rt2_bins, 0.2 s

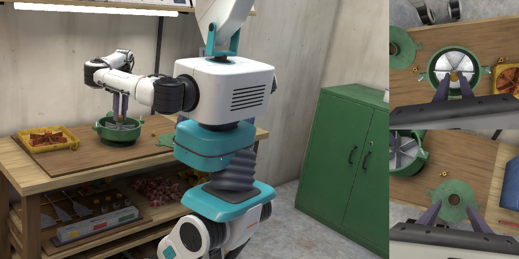R 383 -196 96, 34 2 -94, 5 -100 0, 77. L 540 40 120, 0 0 -100, 5 100 0, 26. Base. Camera -802 1047 708, 63 -70 -34, -71 -70 12

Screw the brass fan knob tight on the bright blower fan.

0 128 128 128 128 128 128 101 128 128 128 128 128 74 172 128 128 128
